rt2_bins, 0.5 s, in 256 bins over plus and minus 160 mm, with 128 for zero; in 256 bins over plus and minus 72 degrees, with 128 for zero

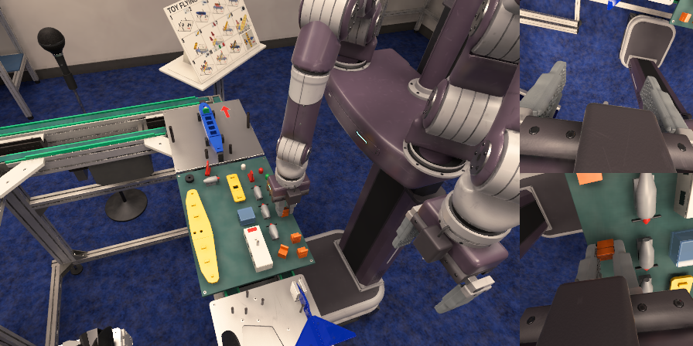R 316 65 965, 1 0 -100, 100 -1 1, 20. L 252 400 1234, 0 0 -100, 0 -100 0, 94. Base. Camera 563 522 1685, -23 -62 -75, -95 32 3

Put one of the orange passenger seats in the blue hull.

0 132 114 151 128 128 128 230 128 128 128 128 128 128 0 128 128 128
